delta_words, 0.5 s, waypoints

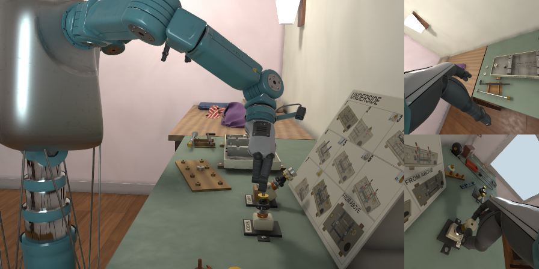R 126 246 691, 0 100 0, -22 0 -98, 13, tips 17 27 106, 18 66 108, 7 44 63. L -95 -16 1360, 0 100 0, -72 0 -70, 96, tips 15 12 123, 21 -106 124, 4 -106 125. Base. Camera 332, 0 19 98, 100 -2 0

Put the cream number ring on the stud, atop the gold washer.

R down 16 close 13t500503499i500494498m500500500 B500500500
